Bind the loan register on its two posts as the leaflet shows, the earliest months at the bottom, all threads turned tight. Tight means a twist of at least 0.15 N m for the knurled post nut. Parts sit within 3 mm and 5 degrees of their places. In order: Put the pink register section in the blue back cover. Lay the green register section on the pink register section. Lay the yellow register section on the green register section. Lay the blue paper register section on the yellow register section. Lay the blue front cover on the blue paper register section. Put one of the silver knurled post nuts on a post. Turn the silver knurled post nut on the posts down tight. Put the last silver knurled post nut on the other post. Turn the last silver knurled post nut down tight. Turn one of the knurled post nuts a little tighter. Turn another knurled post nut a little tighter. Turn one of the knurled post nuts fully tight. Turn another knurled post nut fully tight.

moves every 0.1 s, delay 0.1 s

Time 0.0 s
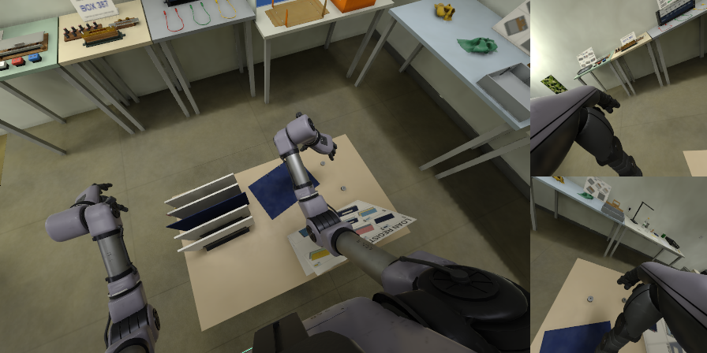C569 R553668344499599511600501504096t515488623i526605624m505606625r484606622l460602603e544644261 L360664291500599515570511429096t515512623i526395624m505394625r484394622l460398603e417641199

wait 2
Rr501490501l500498501
Rr504458494l505476507
Rr505436467l511447495
Rr504447447l512439468
Rr501475456l508459453
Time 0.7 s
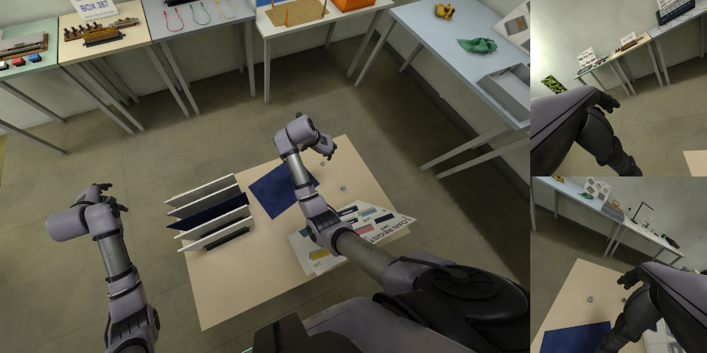C569 R553668344499599511600501504096t515488623i526605624m505606625r488565615l466577610e544644261 L360664291500599515570511429096t515512623i526395624m505394625r484394622l460398603e417641199

Rr500496477l502488464
Rr500499493l499501484
Rr500500495l500501494
R500495501t500503501i500497501m500496500l500500496
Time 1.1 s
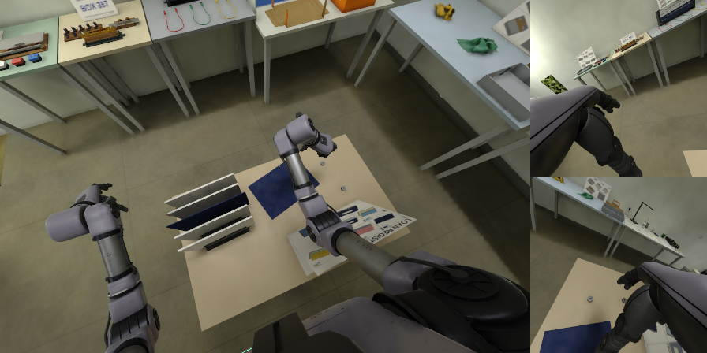C569 R553668344499599511600501504096t515488623i526605624m505606625r489539570l473538563e544644261 L360664291500599515570511429096t515512623i526395624m505394625r484394622l460398603e417641199

R500488503501499500500t500507501i499493501m500493500
R498478505501496500500t500510501i499490501m500490500
R496472506499492501500t500511501i499489500m500489500
R493477506494484503500t500511500i499490500m500489500
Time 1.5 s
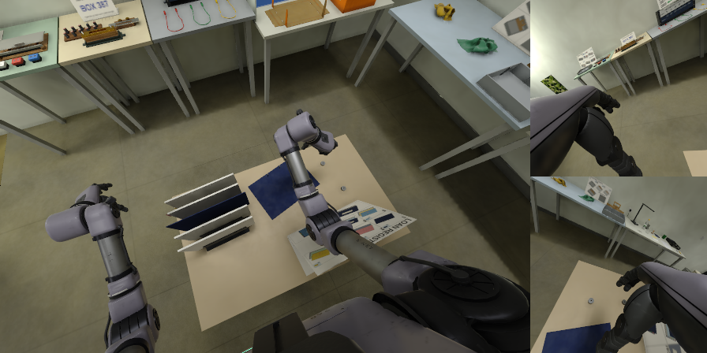C569 R553661345498599511600501508086t515496624i525596626m505598625r489540567l473538560e543642264 L360664291500599515570511429096t515512623i526395624m505394625r484394622l460398603e417641199

R490493504488475504500t500511500i499490500m500489500
R488507501485469504500t500511500i499490500m500489500
R487513499486467504500t500511500i499490500m500489500
R487516498486465504500t500511500i499490500m500489500
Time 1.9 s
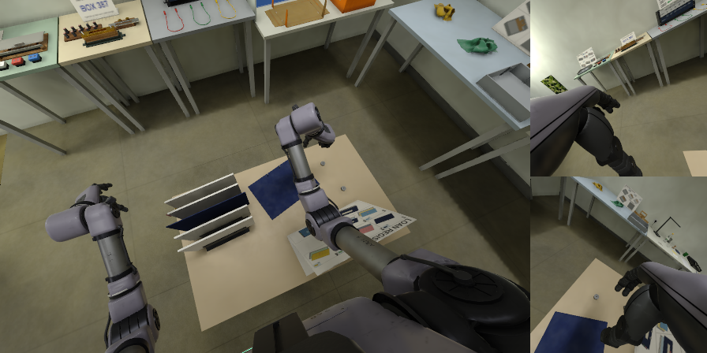C569 R549659346492600496593509537063t515507624i524585626m505586625r489540567l473538560e544641266 L360664291500599515570511429096t515512623i526395624m505394625r484394622l460398603e417641199

R487517497487466504500t500503500i500499500m500498500r500500499
R488518496487465504500t501516498i499492499m500492498r500500497l500500498
R488518496489465504500t500499500i500497500m500498500r500500499l500499500
R488519495490465505500t500502500m500497500l500500501
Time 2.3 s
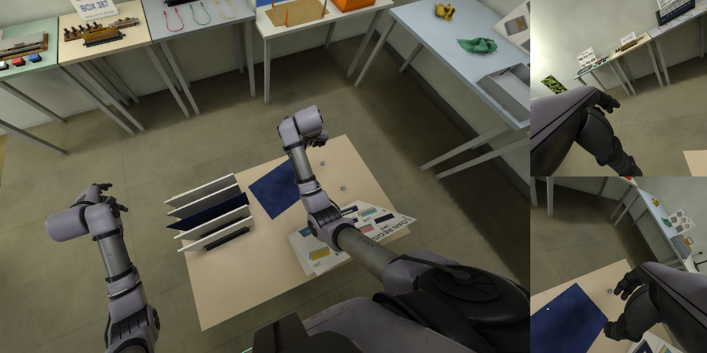C569 R543666344496595470558527577040t516521624i523576625m505576624r489540565l473538559e546642264 L360664291500599515570511429096t515512623i526395624m505394625r484394622l460398603e417641199

R488519494491464505500t500507499i500495499m500496500l500500501
R489517495493465505500t499500500i500500499m500500501r500500501
R489517495494464505500t500499500i500501500
R489517494496464506500
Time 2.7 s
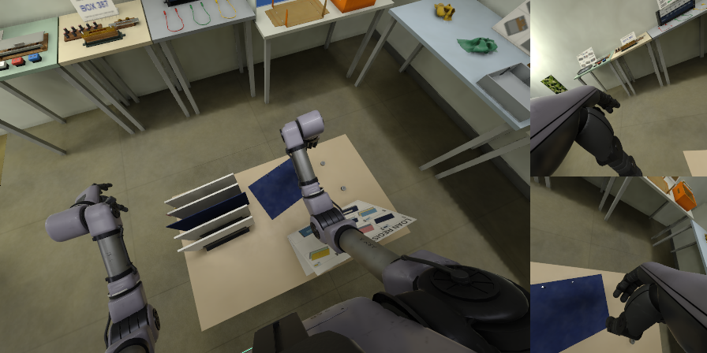C569 R539673342506591460518539591033t515524624i523571625m505572625r489540566l473537560e548643263 L360664291500599515570511429096t515512623i526395624m505394625r484394622l460398603e417641199

R489517494497464506500m500501500
R489516495499464506500t500499500
R488515496500464507500
R488515495501464507500
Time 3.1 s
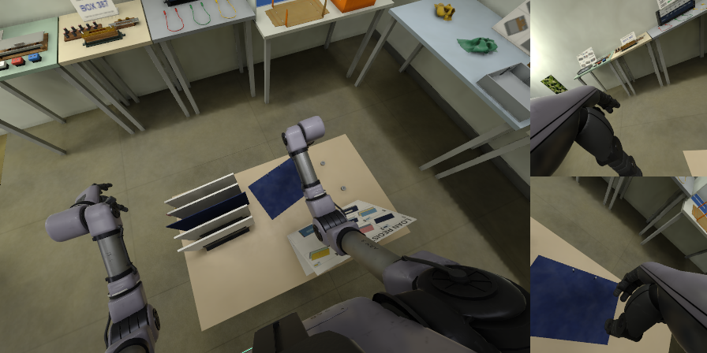C569 R534681339521591464461542582040t515520624i523575625m505575626r489540566l473537560e551645261 L360664291500599515570511429096t515512623i526395624m505394625r484394622l460398603e417641199

R488515495503465508500
R487514496505465509500
R487513497506465509500
R485513497508465509500
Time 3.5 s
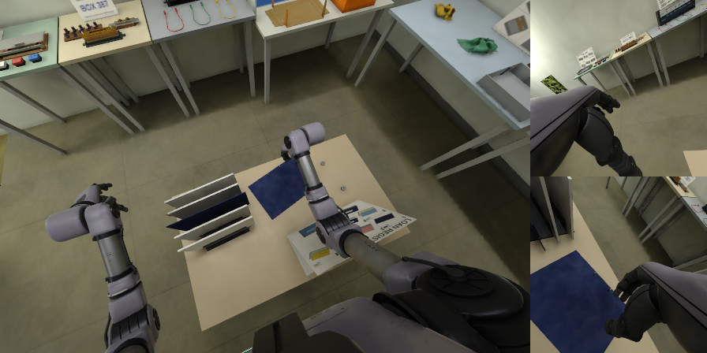C569 R530686338526594478426534558040t515519624i523575625m505575626r489540566l473537560e553646260 L360664291500599515570511429096t515512623i526395624m505394625r484394622l460398603e417641199

R484512497510466510500
R483510497512467511500
R483509498513468511500
R482508498515469512500
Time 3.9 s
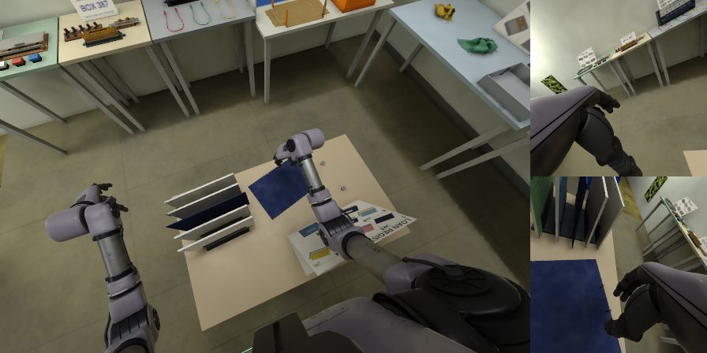C569 R522692338515599507402514512040t515519624i523575625m505575626r489540566l473537560e556647257 L360664291500599515570511429096t515512623i526395624m505394625r484394622l460398603e417641199

R481506498516470512500
R480504498519470513500
R479503498520471514500
R480500498522474514500
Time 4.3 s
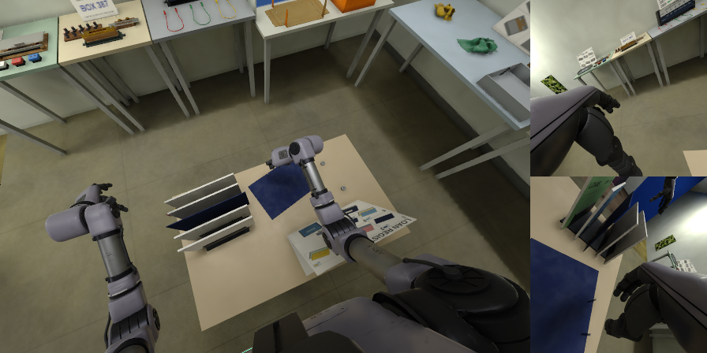C569 R513694338490594532404500470040t515519624i523575625m505575626r489540566l473537560e558648255 L360664291500599515570511429096t515512623i526395624m505394625r484394622l460398603e417641199

R480498499523476514500
R481496498522480513500
R484496498519483512500
R488495499516488509500
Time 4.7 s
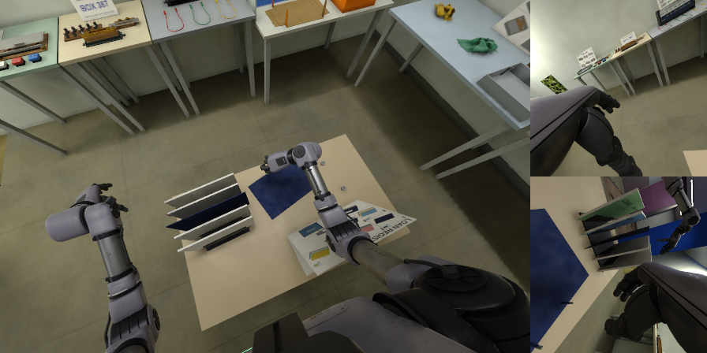C569 R503692338460576551419497441040t515519624i523575625m505575626r489540566l473537560e561649253 L360664291500599515570511429096t515512623i526395624m505394625r484394622l460398603e417641199

R493496500511492506500
R495497500507495504500
hold
hold
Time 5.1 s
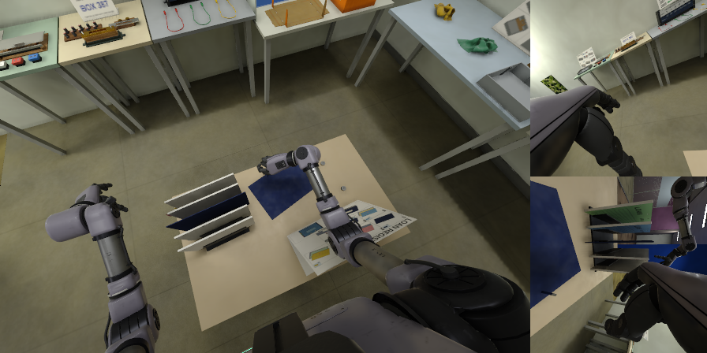C569 R500690338448564556426500432040t515519624i523575625m505575626r489540566l473537560e562649253 L360664291500599515570511429096t515512623i526395624m505394625r484394622l460398603e417641199

hold
R500498500 L500498500
R500492500e500492500 L500492500e500492500
R500484500e500483500 L500484500e500483500
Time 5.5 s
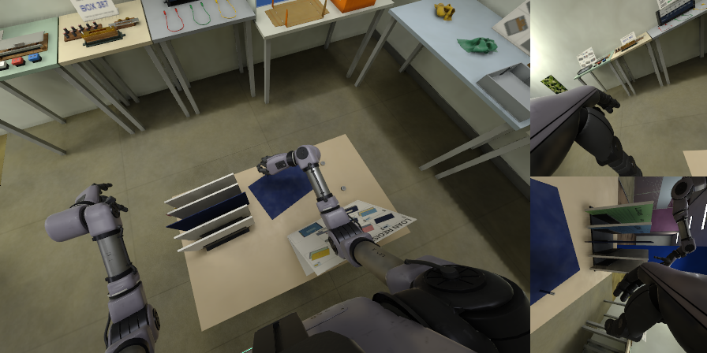C569 R500689338448565556426500432040t515519624i523575625m505575626r489540566l473537560e562648253 L360663291500599515570510429096t515512623i526395624m505394625r484394622l460398603e417641199

R500477500e500477500 L500476500e500477500
R500473500e501478500 L500473500e499477500
R500473500e501478500 L500473500e498477501
R500477500e500479500 L500477500e499478501
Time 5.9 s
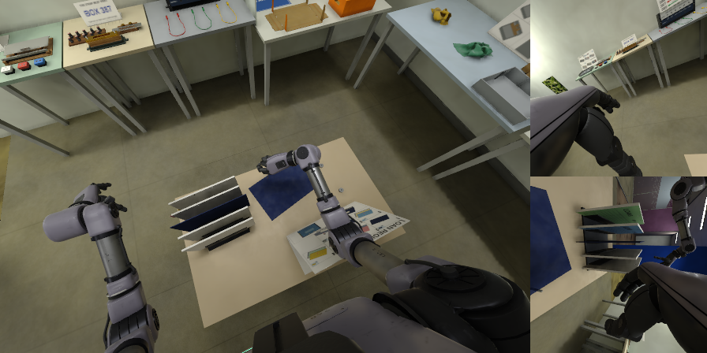C568 R502689341447565555428500431040t515519624i523575625m505575626r489540566l473537560e566649256 L363662291500599515571511430096t515512623i526395624m505394625r484394622l460398603e421642200

R500479500e500479500 L500479500e500479500
R500480500e500479500 L500480500e500479500
R500480500e500479500 L500480500e500479500
R500480500e500479500 L500480500e500479500
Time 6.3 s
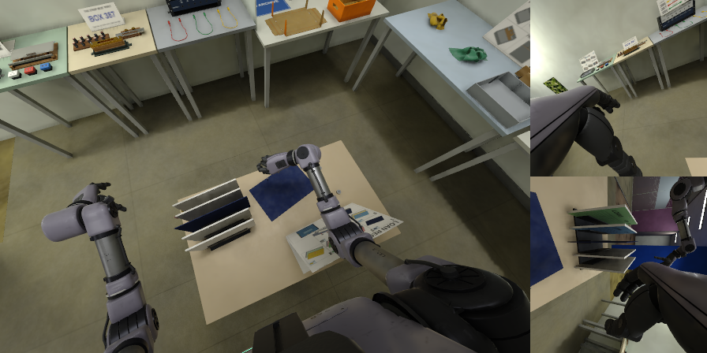C569 R500688340448565556427500431040t515519624i523575625m505575626r489540566l473537560e564648255 L361661291500599515571511430096t515512623i526395624m505394625r484394622l460398603e419640200

R500480500e500478500 L500480500e501479500
R500485500e500478500 L500485500e502479500
R500492500e499485500 L500492500e502487499
hold
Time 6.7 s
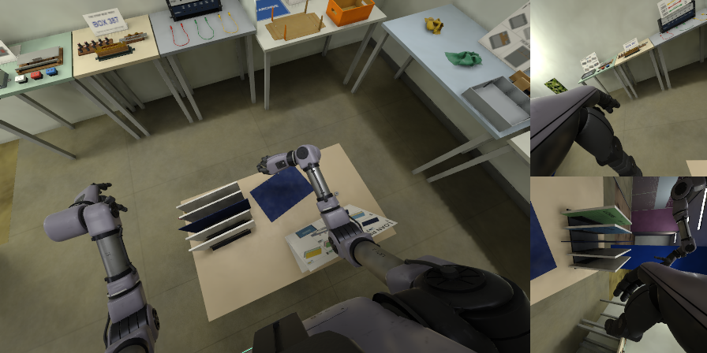C569 R500689341448564556427500432040t515519624i523575625m505575626r489540566l473537560e563647256 L361662293500599515570511429096t515512623i526395624m505394625r484394622l460398603e418640201

hold
hold
hold
hold
B501496506
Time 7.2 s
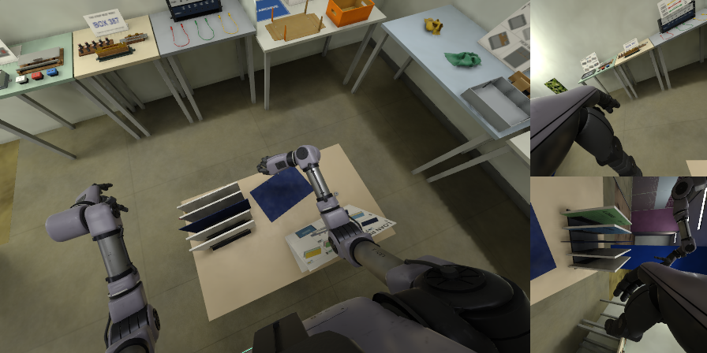C568 R497693342448565556426500432040t515519624i523575625m505575626r489540566l473537560e559651257 L357666295500599515570511429096t515512623i526395624m505394625r484394622l460398603e414644203

B502488520
B504479537
B507470551
B509463562
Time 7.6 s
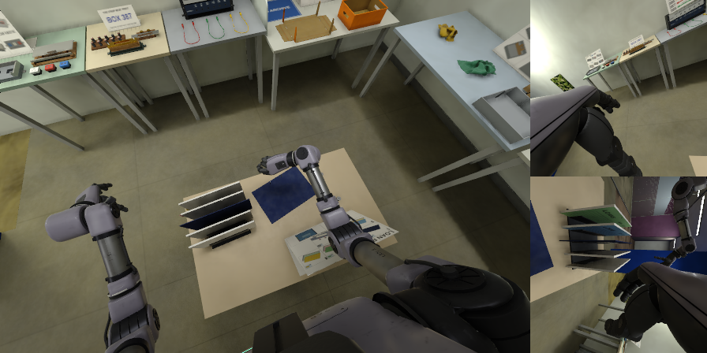C568 R496693343447565555428500431040t515519624i523575625m505575626r489540566l473537560e559651257 L357666293500599515571511430096t515512623i526395624m505394625r484394622l460398603e414644203

R500499501 B510459570
B510458572
B509459571
B509462565
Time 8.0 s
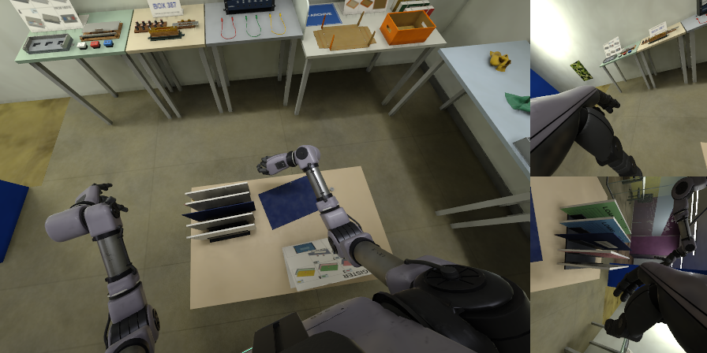C569 R497692341447565555429500430040t515519624i523575625m505575626r489540566l473537560e562650255 L359665289500599515572511431096t515512623i526395624m505394625r484394622l460398603e417643200

B507468555
B505477540
B503487524
B501494512
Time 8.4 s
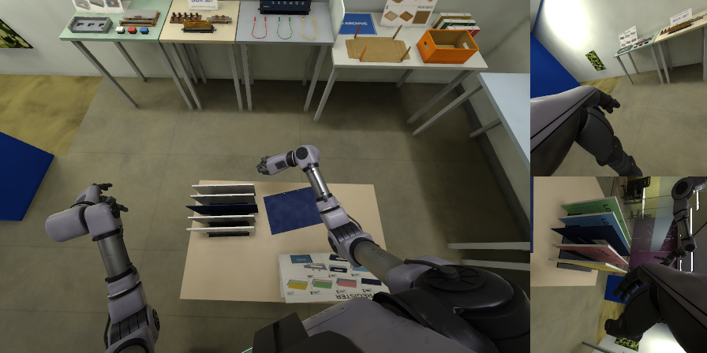C569 R500690341447565555428500431040t515519624i523575625m505575626r489540566l473537560e563648256 L361663291500599515571511430096t515512623i526395624m505394625r484394622l460398603e419641200

B499493513
B496485526
B494475543
B493467557
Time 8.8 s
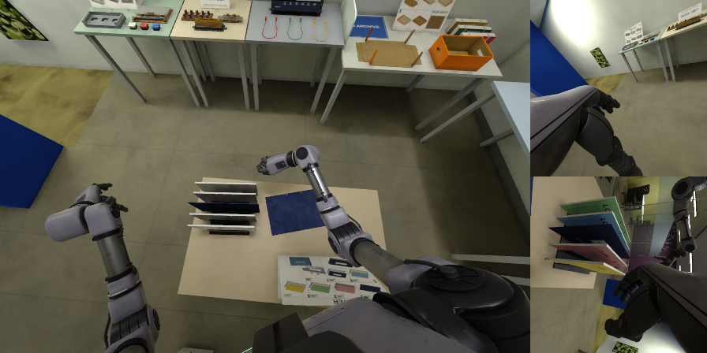C569 R497688340446565554430500429040t515519624i523575625m505575626r489540566l473537560e563646258 L360661287500599515573511432096t515512623i526395624m505394625r484394622l460398603e421639197

B492461566
B492458571
B492458573
B493460569
